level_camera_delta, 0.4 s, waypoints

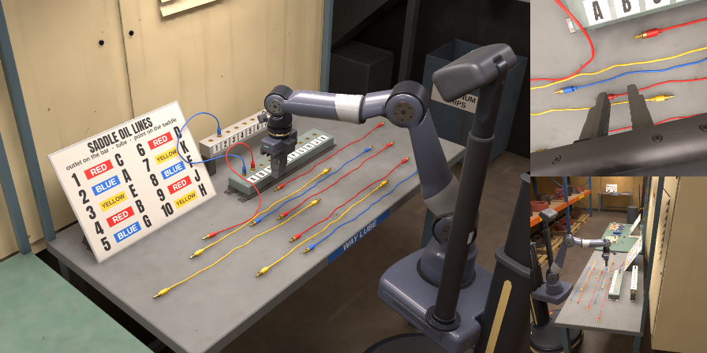R 37 959 1520, 0 100 0, 63 0 78, 24. Base. Camera 1937, 0 54 84, 100 0 0

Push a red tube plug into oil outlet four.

R476509448475537477500 B500500500
